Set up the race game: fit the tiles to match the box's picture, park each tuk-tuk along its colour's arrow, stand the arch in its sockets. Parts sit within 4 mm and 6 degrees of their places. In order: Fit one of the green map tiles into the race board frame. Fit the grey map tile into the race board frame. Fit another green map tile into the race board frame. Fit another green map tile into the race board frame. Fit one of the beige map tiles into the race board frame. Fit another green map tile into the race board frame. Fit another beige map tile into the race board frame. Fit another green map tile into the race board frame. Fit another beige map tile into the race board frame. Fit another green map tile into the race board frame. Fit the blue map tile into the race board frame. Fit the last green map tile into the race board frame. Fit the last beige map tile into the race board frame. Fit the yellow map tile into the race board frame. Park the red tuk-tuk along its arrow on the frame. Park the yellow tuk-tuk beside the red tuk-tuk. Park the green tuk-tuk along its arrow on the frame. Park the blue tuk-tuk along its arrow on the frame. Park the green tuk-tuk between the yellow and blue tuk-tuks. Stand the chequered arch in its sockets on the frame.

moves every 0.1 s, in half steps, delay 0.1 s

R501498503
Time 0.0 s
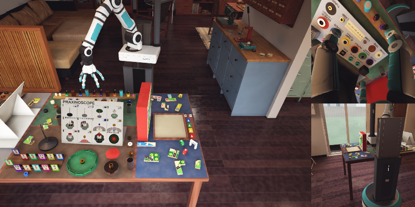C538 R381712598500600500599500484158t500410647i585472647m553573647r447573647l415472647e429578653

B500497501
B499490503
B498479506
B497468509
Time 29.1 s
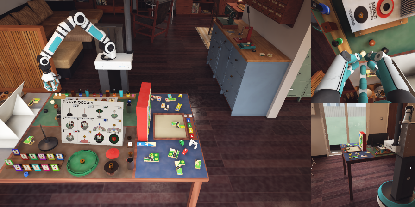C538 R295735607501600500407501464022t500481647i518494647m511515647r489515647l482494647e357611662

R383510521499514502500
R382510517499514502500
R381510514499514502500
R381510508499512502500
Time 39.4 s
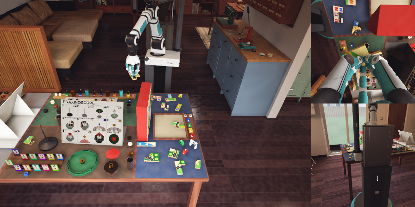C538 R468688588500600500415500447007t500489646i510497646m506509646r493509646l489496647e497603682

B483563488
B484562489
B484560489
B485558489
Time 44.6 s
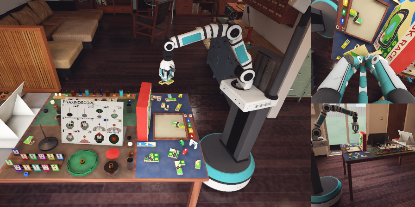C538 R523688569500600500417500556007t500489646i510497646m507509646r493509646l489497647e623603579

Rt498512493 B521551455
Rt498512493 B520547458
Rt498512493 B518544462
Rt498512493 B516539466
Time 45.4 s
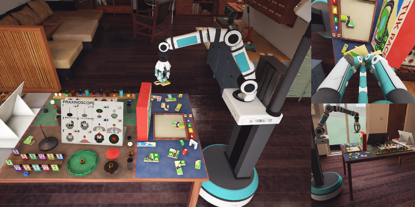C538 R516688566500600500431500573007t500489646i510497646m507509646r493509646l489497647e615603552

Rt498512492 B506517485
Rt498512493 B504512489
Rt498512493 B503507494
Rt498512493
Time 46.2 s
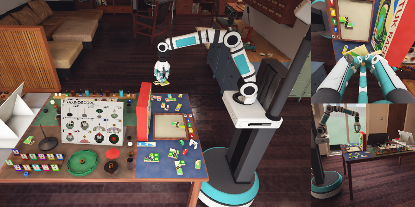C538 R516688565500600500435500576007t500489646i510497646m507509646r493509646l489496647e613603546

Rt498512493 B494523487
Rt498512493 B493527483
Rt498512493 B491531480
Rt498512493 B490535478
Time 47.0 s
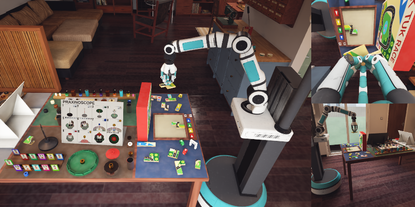C538 R526688555500600500444500583007t500489646i510497646m507509646r493509646l489497647e621603527

Rt498512493 B486553467
Rt498512493 B486556466
Rt498512493 B485558465
Rt498512493 B484560463
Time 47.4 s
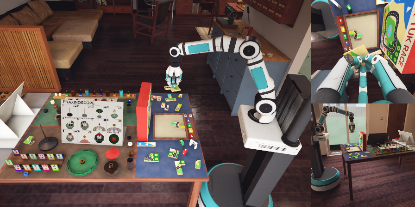C538 R535688547500600500453500588007t500489646i510497646m507509646r493509646l489497647e625603509

Rt498512493i484505489r510484488l519506487 B484562462
Rt498512493 B484563461
Rt498512493 B483564461
Rt498512493 B483565460
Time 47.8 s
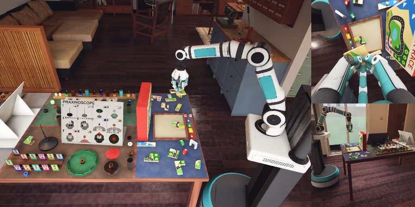C538 R543688535500600500463500593006t500489646i510497646m507509646r493509646l489496647e629603488

Rt498512493 B483565460
Rt498512493m490487490 B483565460
Rt498512493 B483564461
Rt498512493 B484563461
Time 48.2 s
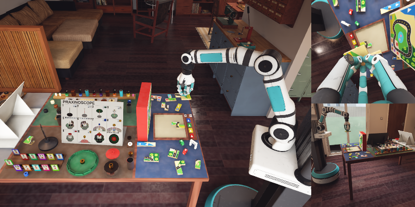C538 R550688522500600500474500597007t500489646i510497646m507509646r493509646l489496647e630603466

Rt498512493 B484562462
Rt498512493 B485560463
Rt498512493 B485558464
Rt498512493 B485556466
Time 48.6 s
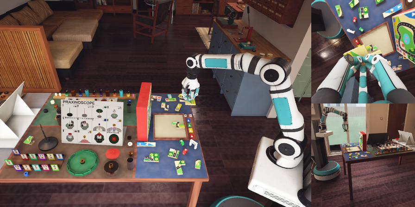C538 R555688510500600500485500599007t500489646i510497646m507509646r493509646l489496647e628603444

Rt498512493 B485553467
Rt498512493 B487550469
Rt498512493 B488547471
Rt498512493 B488544474
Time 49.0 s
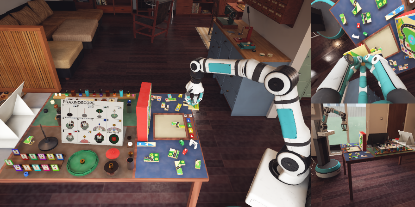C538 R559687499500600500495500600007t500489646i510497646m507509646r493509646l489496647e625603426

Rt498512493 B489540476
Rt498512493 B490535478
Rt498512493 B491531480
Rt498512493 B492527483
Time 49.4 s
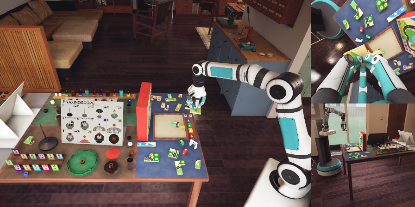C538 R561688490500600500502500600007t500489646i510497646m507509646r493509646l489496647e622603412

Rt498512493 B494522486
Rt498512493 B495517490
Rt498512493 B497513492
Rt498512493 B498508495
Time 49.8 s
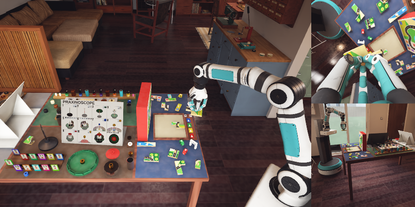C538 R562688485500600500506500600007t500489646i510497646m507509646r493509646l489496647e619603405

Rt498512493
Rt498512493
Rt498512493
Rt498512493
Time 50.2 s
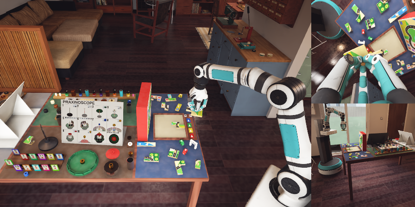C538 R562688485500600500506500600007t500489646i510497646m507509646r493509646l489496647e619603403

Rt498512493
Rt498512493
Rt498512493
Rt498512493
Rt498512493l520506486
Rt498512493
Rt498512493
R501506503t498512493
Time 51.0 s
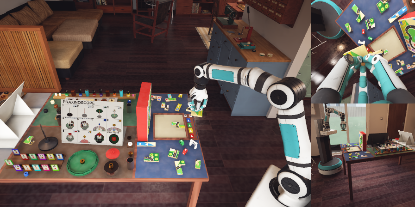C538 R562688485500600500506500600007t500489646i510497646m507509646r493509646l490496646e619603403

R496518509500498500500t498512493
R488542519500496500500t498512493
R481568533500494500500t498512493
R475590544500490500500t498512493
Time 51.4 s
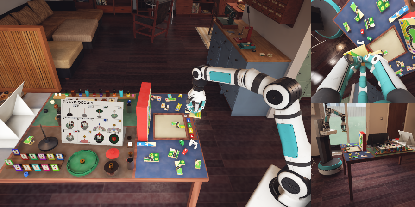C538 R560694488500600500504500600007t500489646i510497646m507509646r493509646l490496646e617605406

R473600548502488501500t498512493
R473602549501486503500t498512493
R471602549501486503500t498512493
R471604549502486501500t498512493
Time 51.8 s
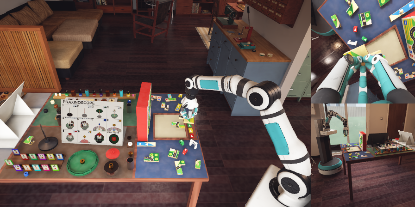C538 R554715498500600499495501600007t500489646i510497646m507509646r493509646l490496646e609616418

R471604549502486501500t498512493
R470604551502486501500t498512493
R473604549502486501500t498512493
R474602546502488501500t498512493
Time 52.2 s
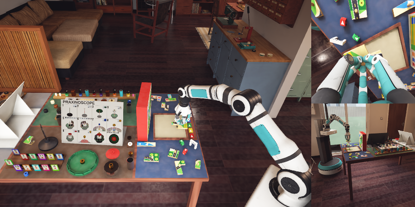C538 R547738509500600500485500599007t500489646i510497646m507509646r493509646l490496646e601634430

R479600539501492503500t498512493
R486586527t498512493
R493564512502498501500t498512493i484505490
R499540504t498512493
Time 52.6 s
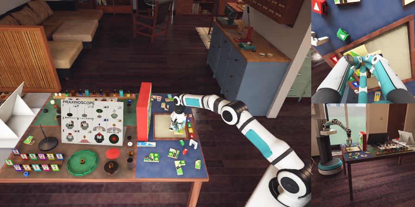C538 R543758517500600499480500598007t500489646i510497646m507509646r493509646l490496646e596655438

R501522498t498512493
R501510498t498512493
Rt498512493
Rt498512493
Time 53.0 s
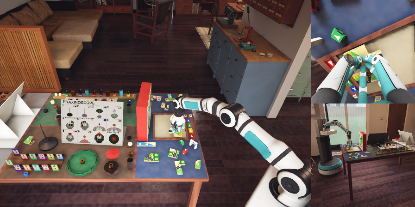C538 R543763517500600500479500598007t500489646i510497646m507509646r493509646l490496646e595660439

Rt498512493
R503498499t498512493
Rt498512493
Rt498512493
R504498501t498512493
R506498502t498512493
Rt498512493
Rt498512493
